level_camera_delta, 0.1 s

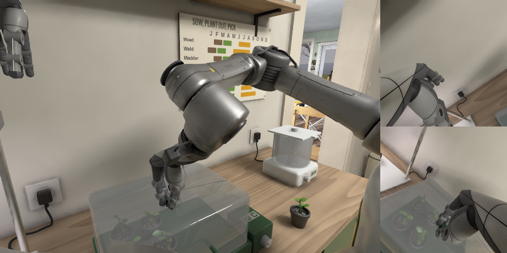R -51 267 388, -3 100 4, -67 -5 74, 7, tips 16 37 134, 25 57 136, 6 65 135, -11 56 132. L -318 -1 409, 0 100 0, 57 0 -82, 104, tips 9 10 133, 25 -112 135, 6 -113 135, -11 -113 131. Camera 467, 0 26 96, 100 1 0

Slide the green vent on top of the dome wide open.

R505500503500500500495t501504500i500498500m500499500r500500500 L500500500500500500500
